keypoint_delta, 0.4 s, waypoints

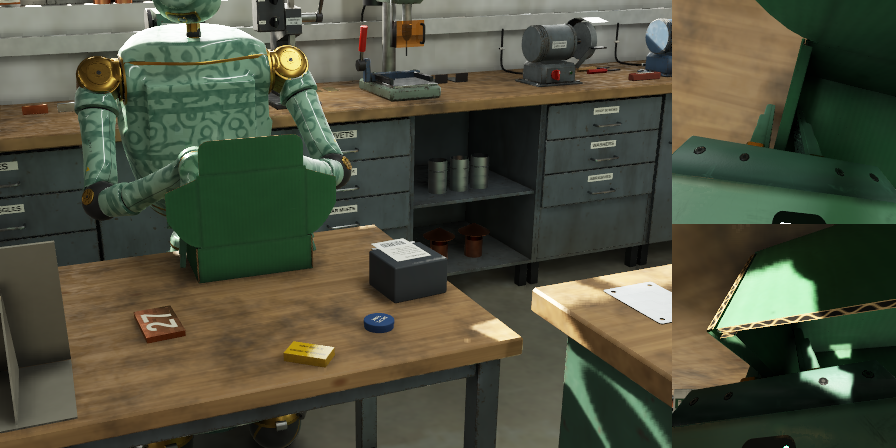R -318 622 1604, -3 90 -43, 96 15 25, 28. L -81 621 1680, 29 90 -33, -92 16 -36, 26. Base. Camera 644, 0 32 95, 100 2 0

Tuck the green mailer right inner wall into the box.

R503499501457488485535503500 L494501501471502477543489510 B500500500
